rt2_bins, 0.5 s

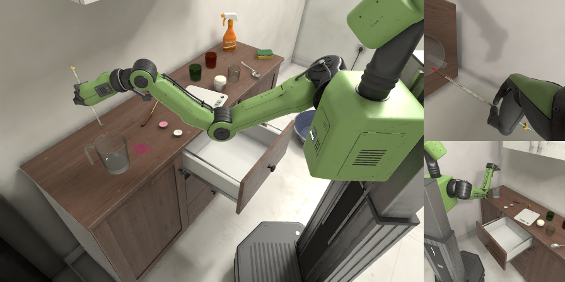R 790 -187 1129, 76 -58 -29, 58 81 -11, 0, tips 18 35 107, 19 55 108, 6 45 63, -10 43 56. Camera 395 497 1625, 0 -70 -71, -100 -2 2

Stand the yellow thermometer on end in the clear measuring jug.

0 142 139 127 115 134 137 255 127 124 130 127 132 130 128 128 128 128 128 128
